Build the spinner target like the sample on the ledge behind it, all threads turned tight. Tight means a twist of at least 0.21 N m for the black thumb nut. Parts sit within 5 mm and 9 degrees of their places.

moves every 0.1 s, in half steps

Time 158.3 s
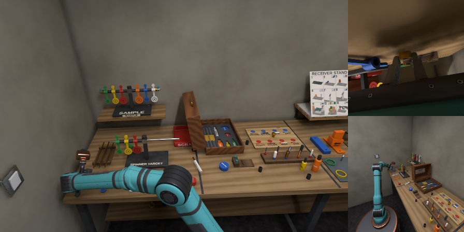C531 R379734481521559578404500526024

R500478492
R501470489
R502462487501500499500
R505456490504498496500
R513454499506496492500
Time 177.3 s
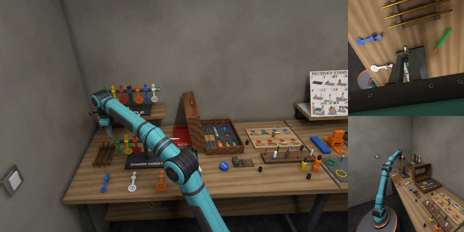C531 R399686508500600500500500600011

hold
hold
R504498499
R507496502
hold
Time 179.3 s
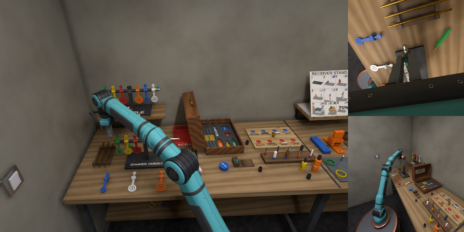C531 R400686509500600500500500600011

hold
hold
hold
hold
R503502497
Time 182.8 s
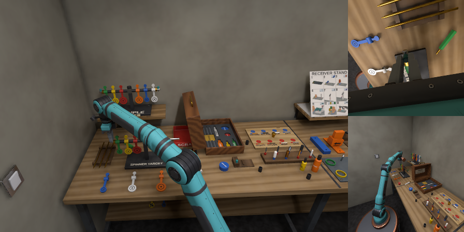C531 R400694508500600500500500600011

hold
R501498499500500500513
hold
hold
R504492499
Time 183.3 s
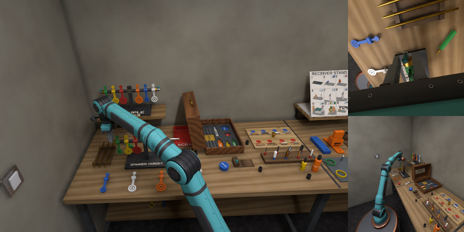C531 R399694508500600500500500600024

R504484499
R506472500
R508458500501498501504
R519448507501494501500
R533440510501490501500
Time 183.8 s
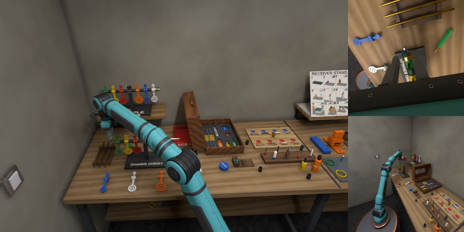C531 R400689508500600500499500600028

R553438517503484503500
R570440524503476503500
R589444530504470504500
R604452538505464506500
R612458541507460507500
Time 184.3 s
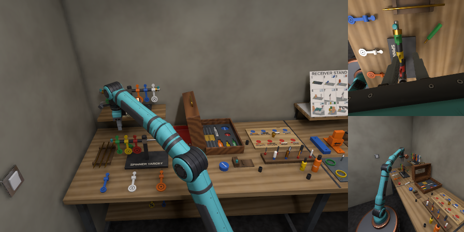C531 R416676514497600502480497598028

R618460545507458507500
R618460547508458506500
R618460547508458506500
R615458547510458508500
R615458547508458509500
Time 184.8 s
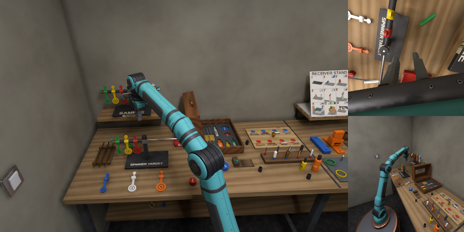C531 R442667525490599505449490585028

R616458549508458509500
R616458549508458509500
R614460549510458508500
R612460547510458508500
R614458546510456508500
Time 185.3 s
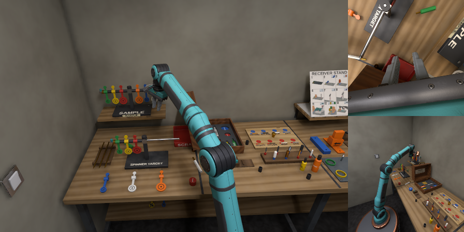C531 R468658536481598507425481563028

R614458546508456506500
R614458546507456507500
R612462547507458507500
R614468549508458509500
R614474549508458509500
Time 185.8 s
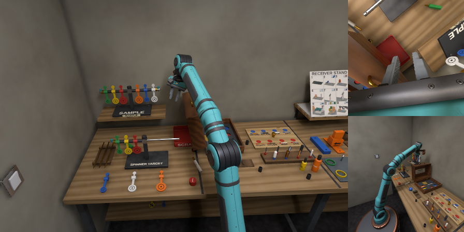C531 R491651546474596505410474536028

R611482546507458507500
R604490544507460507500
R590498540505466506500
R575500532504472504500
R555502523503480503500
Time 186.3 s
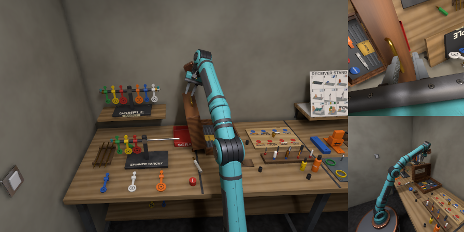C531 R516648557466594500406467504028

R539502516503486503500
R522500507501492501500
R510498502
R501498499501498499500
hold
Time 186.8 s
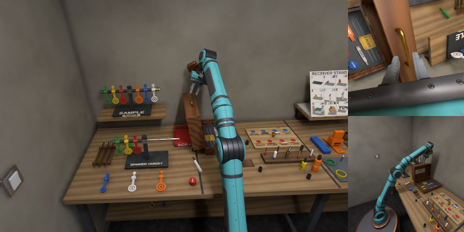C531 R522649559465594498406465497028

hold
R499496496
hold
hold
R495496494
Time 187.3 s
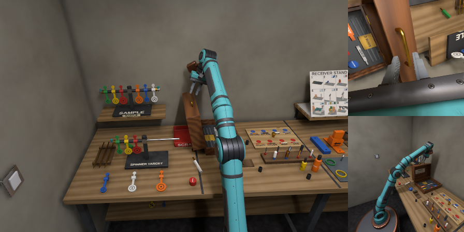C531 R522649559466594499406466497028

R493496493
hold
hold
R500498497
hold
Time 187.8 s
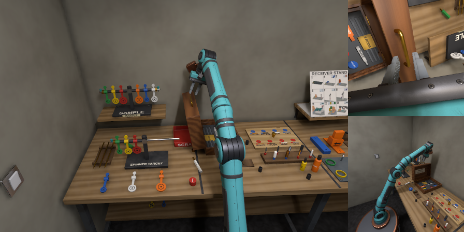C531 R521649559466594499406466497028

hold
hold
hold
hold
hold
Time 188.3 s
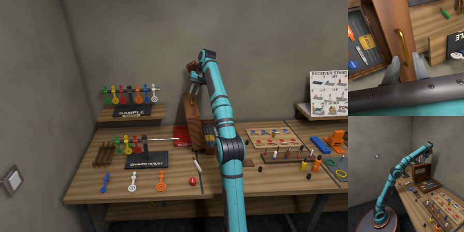C531 R521649559466594499406466497028

hold
hold
hold
hold
hold
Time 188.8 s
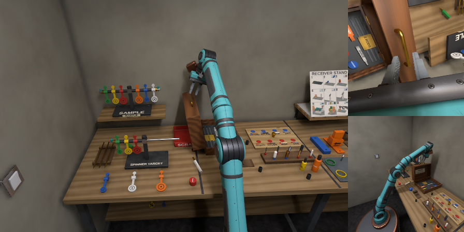C531 R521649559466594499406466497028

hold
hold
hold
hold
hold
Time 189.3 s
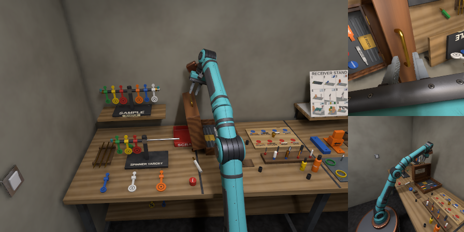C531 R521649559466594499406466497028

hold
R496504496
R493514495
R488530495
R485540495
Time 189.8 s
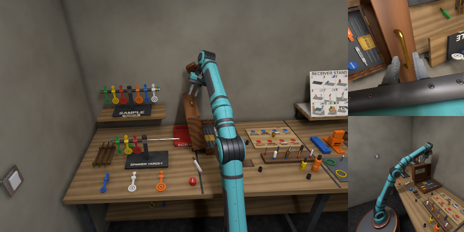C531 R521651559466594499406466497028

R483544496
R486540496
R489528497
R493516498
R496508498
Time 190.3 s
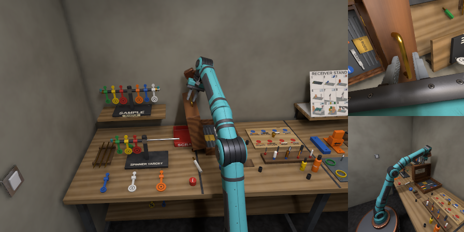C531 R517660559466594499406466496028

hold
R499498496
R499496496500500500472
hold
hold
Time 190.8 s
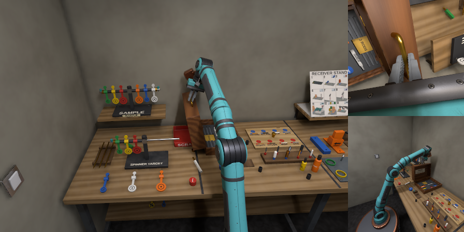C531 R517660559466594499406466497011

hold
R500496497
R509494498500498503500
R520492498501498504500
R540488499501498507500
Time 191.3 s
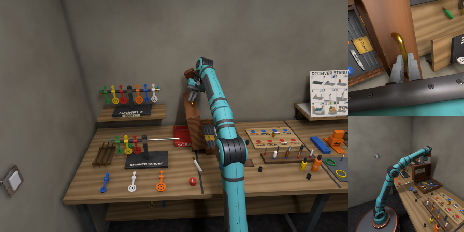C531 R518660559464593498407464497010

R558486499501500510500
R578488500501500513500
R591490502499500514500
R599496503499498514500
R602502503501498516500
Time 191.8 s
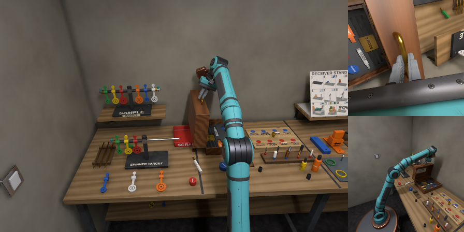C531 R535658559455589498411455497010

R602510503501500516500
R600518504501500516500
R598524504501500516500
R595530504501500516500
R592538504501500516500
